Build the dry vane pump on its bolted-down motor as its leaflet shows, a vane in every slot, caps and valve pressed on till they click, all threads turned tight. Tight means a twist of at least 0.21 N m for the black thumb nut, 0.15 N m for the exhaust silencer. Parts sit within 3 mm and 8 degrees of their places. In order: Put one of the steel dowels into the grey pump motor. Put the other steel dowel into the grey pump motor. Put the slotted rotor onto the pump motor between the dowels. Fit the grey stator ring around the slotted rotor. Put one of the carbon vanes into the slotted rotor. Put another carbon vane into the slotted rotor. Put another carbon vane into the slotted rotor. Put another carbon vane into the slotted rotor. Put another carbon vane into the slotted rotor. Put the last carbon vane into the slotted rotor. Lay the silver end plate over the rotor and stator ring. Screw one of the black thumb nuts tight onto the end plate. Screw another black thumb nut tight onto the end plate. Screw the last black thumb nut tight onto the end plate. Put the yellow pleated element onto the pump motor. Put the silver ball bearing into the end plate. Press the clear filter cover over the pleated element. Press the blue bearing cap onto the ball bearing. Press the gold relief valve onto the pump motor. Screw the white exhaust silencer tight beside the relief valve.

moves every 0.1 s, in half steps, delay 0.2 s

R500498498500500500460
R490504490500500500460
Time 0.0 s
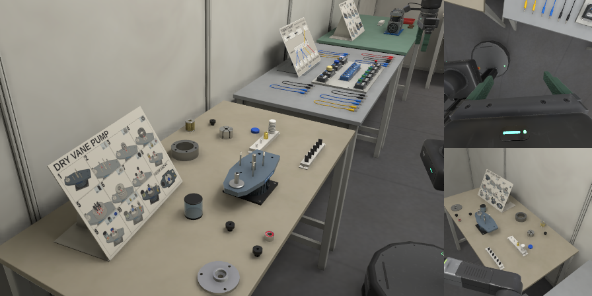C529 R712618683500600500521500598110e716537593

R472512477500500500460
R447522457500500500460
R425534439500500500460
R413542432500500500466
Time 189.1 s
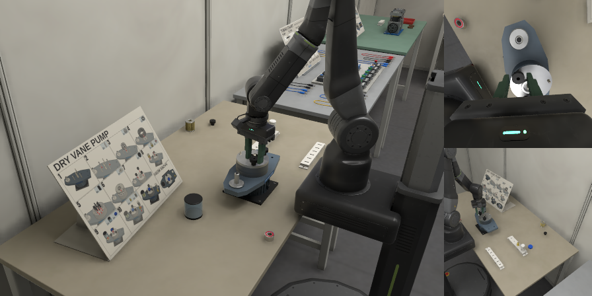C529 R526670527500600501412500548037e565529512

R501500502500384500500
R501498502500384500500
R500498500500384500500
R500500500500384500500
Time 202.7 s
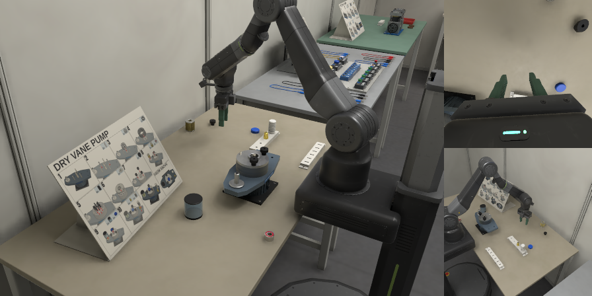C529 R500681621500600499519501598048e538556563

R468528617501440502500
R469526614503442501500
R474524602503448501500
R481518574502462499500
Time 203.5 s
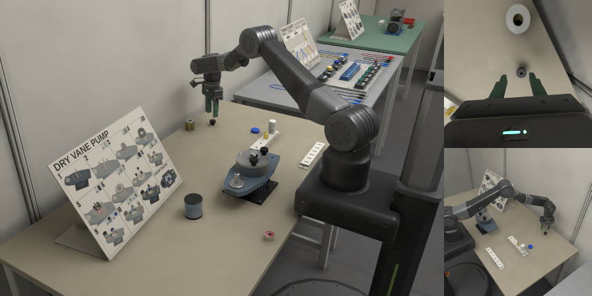C529 R489691662500600499450501586048e530592589

hold
hold
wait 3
R500496494
hold
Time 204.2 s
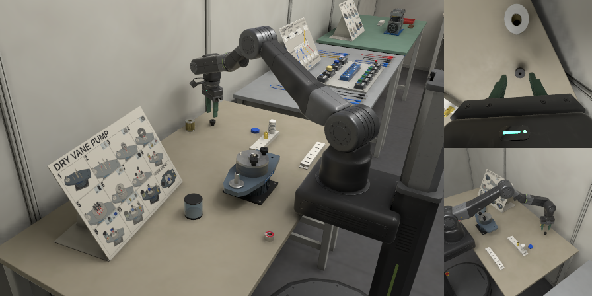C529 R489691662500600500450500587048e530592589

hold
hold
R501510502
R503522508
R504534507
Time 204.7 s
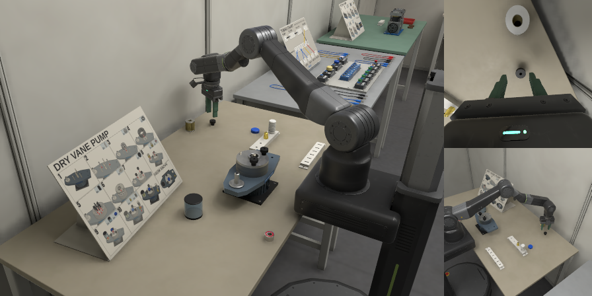C529 R489691662500600500450500587048e530591589

R503540503
R501532502
R502522499
R501508497
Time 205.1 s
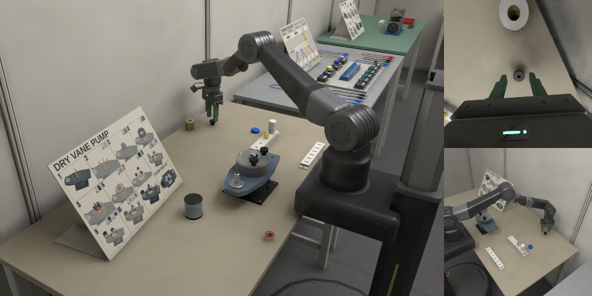C529 R489699664500600500450500587048e529598592

hold
R501498497501500502468
hold
hold
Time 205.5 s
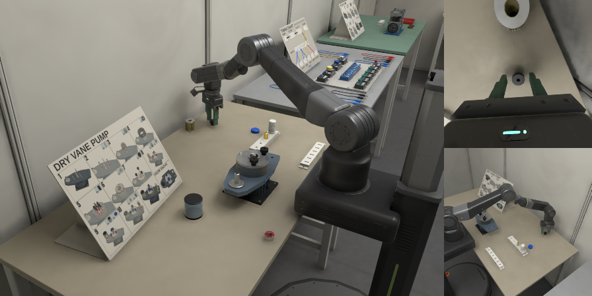C529 R489701664500600500450500587048e529598592

hold
hold
hold
hold
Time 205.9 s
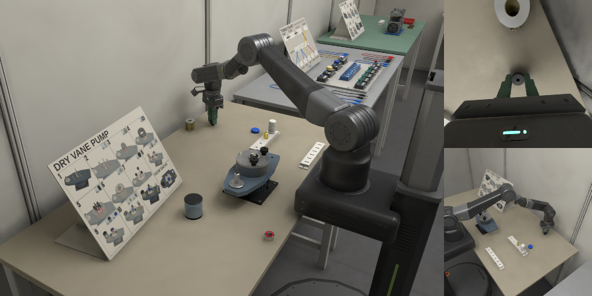C529 R489701664499600500450500587027e529598592

hold
R505486477500490500500
R509474452500476500500
R516464418502460499500
R524460390499446498500
R526456379499438498500
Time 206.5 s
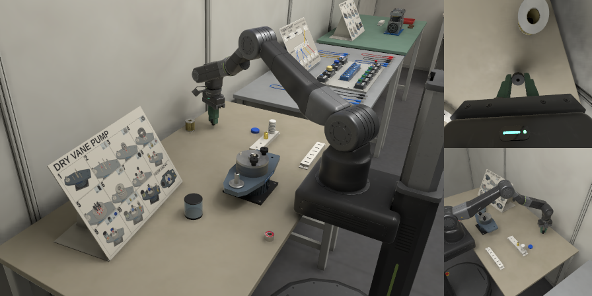C529 R491697654499600500435499576027e530586586

R526458379500436500500
R526460379500438500500
R528460378499438498500
R527460376497438499500
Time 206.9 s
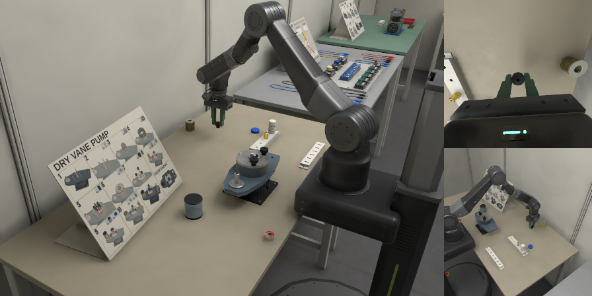C529 R497688628499600501407499538027e533565571

R526460377497438499500
R526460379500438500500
R526458379500438500500
R526458379497436499500
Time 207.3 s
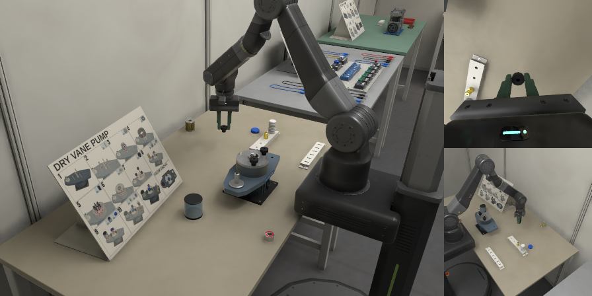C529 R502681604500600501400500496027e538553558

R526460379497436499500
R526460379500438500500
R526460379500438500500
R526460379497438499500
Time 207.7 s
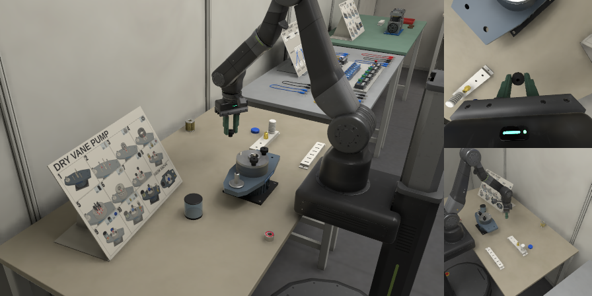C529 R508672577500600501414500450027e546540540

R524462386497440499500
R520474409497448499500
R514488436497460499500
R507506459498480501500
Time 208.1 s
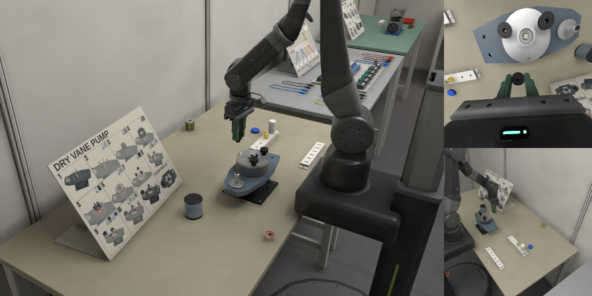C529 R515663550500600501449501414027e562530521

R503520478
R501516491500500500500
hold
hold
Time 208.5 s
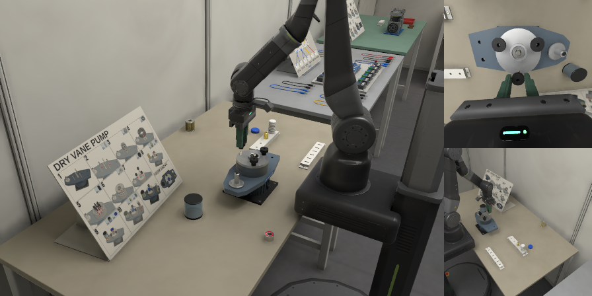C529 R516666544500600500457500410027e562530519

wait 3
R501500502
hold
hold
R502500499
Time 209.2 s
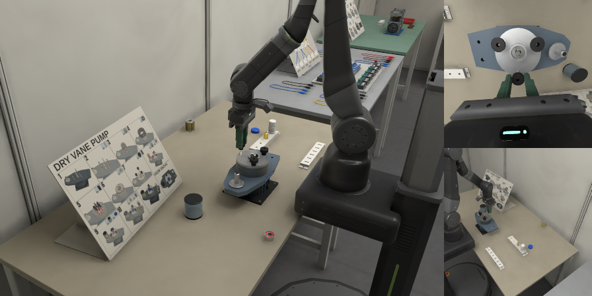C529 R516666544500600500457500410027e561531519

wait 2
R503502501
R502506499
R500508500497500499500
R500510500
R502510499500500500500
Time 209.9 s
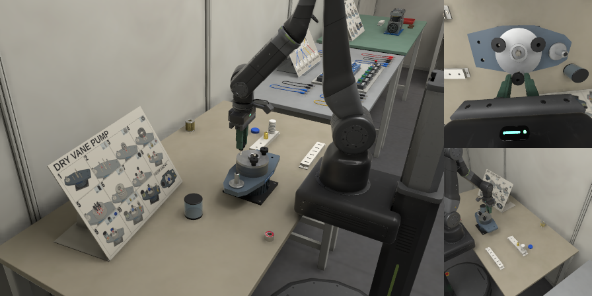C529 R516667544500600500457500410027e561531519

R502510499
R502510499
R503510501
R503506501
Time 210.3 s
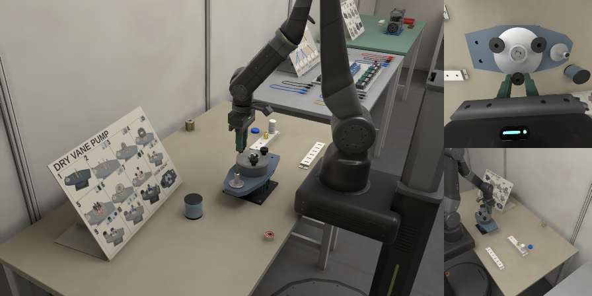C529 R516669544501600500457500410027e557532520

hold
hold
R503506501500548500500
R503506501500598500500
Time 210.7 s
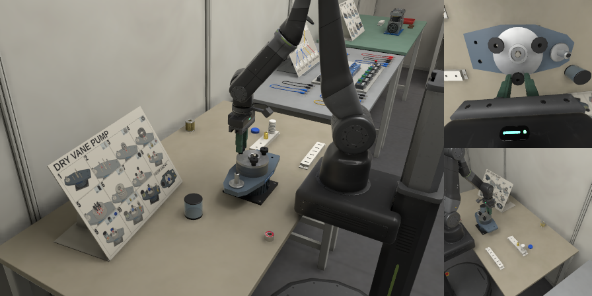C529 R516670544500600499457500410027e557532520

R503506501502616499500
R503506501502618499500
R503506501500616500500
R503506501499616498500
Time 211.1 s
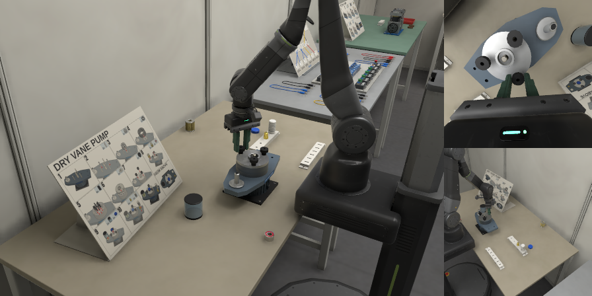C529 R516670544500600500405500469027e557532520

R503506503499618498500
R505504502499618498500
R505504502501616497500
R505504502501616497500
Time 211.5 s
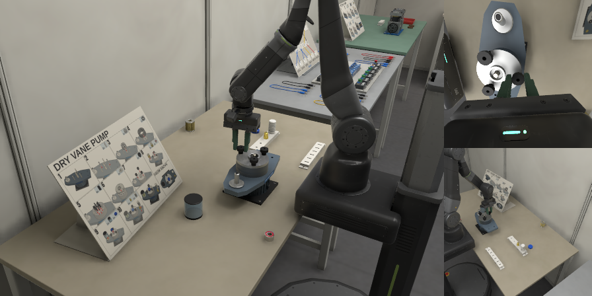C529 R515670544500600499416500554027e557532520

R507504502499618498500
R506504500499618498500
R506504500499616498500
R506504500499616498500
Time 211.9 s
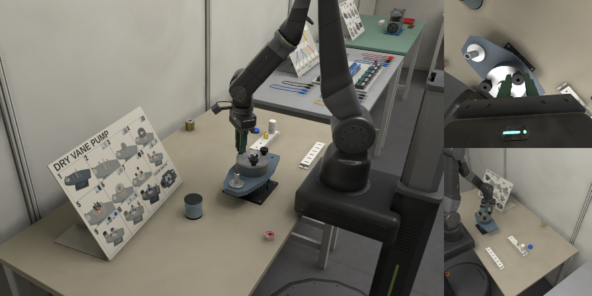C529 R515670544500600500489500599027e557532520

R506504500499618498500
R506504500499618498500
R506504498499618498500
R506504498499618498500
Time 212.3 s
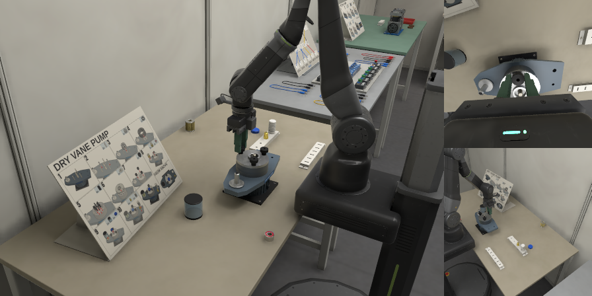C529 R515670544500600500570500571027e557532520

R506504498499616498500
R506502498499616498500
R505502496499618498500
R503502497499618498500
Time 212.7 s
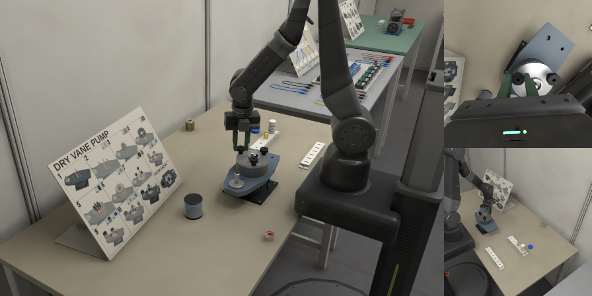C529 R516670544500600500600500501027e557532520

R503502497500616500500
R503502497500616500500
R501502497498618501500
R502502499500610500510
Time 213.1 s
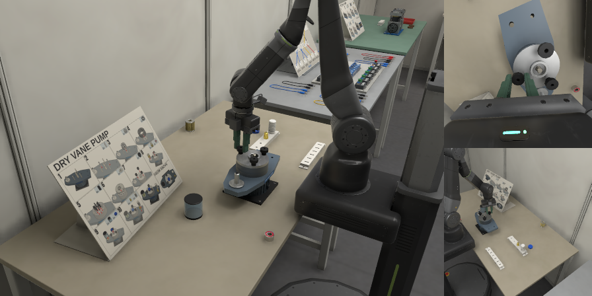C529 R516670544500600500555500417027e557532520

R502502499500570500500
R502502499500526500500
R502502499500506500500
hold
